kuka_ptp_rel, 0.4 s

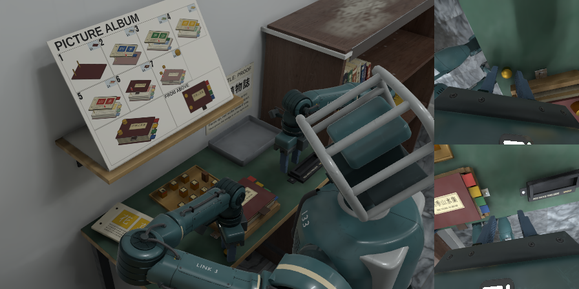R joints 111 73 -89 135 -71 100 -106, 297 -265 119, -1 0 -100, -17 -98 0, 46. L joints 102 22 -102 120 96 -78 -33, 323 32 16, -1 1 -100, 76 -65 -1, 37. Torso joints 255. Base. Camera -75 708 970, 43 -67 -61, -84 -54 0

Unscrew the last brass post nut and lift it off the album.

L: PTP_REL {A1 1.24, A2 0.26, A3 1.62, A4 0.07, A5 2.00, A6 -1.29, A7 -0.76}
L: GRIP(37.7)
